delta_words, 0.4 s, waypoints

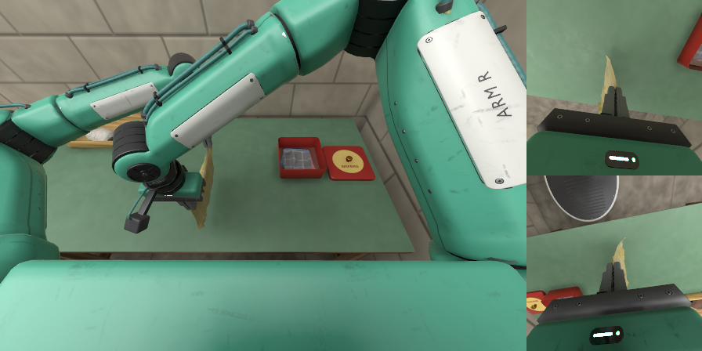R -183 405 197, 0 100 7, -100 0 0, 2. L -180 405 418, 0 100 -7, 100 1 0, 2. Base. Head 0 54. Camera 665, 0 81 58, 100 0 0

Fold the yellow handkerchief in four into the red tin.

R right 1 down 34 away 1 close 2 L down 34 close 2 B500500500
